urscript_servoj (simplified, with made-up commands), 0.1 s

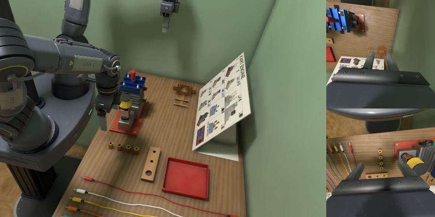R joints -1 26 44 122 -38 60 70, 306 -49 994, 1 0 -100, 1 100 0, 101. L joints -3 8 -15 82 -18 86 -12, 415 379 1158, 0 0 -100, 0 100 0, 36. Torso joints 537. Base. Camera 543 -636 1623, -7 73 -68, 98 18 10
right: servoj([-0.0098, 0.4603, 0.7744, 2.1327, -0.6704, 1.0480, 1.2292])
right: rq_move(21)
left: servoj([-0.0466, 0.1450, -0.2673, 1.4233, -0.3062, 1.5010, -0.2107])
left: rq_move(172)
set_torso([0.537])
set_base([0.000, 0.000, 0.0000])

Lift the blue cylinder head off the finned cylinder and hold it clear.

right: servoj([-0.0749, 0.4486, 0.8218, 1.9933, -0.5856, 1.2019, 1.2161])
left: servoj([-0.0465, 0.1461, -0.2674, 1.4221, -0.3065, 1.5009, -0.2107])
set_base([0.000, 0.000, -0.0003])
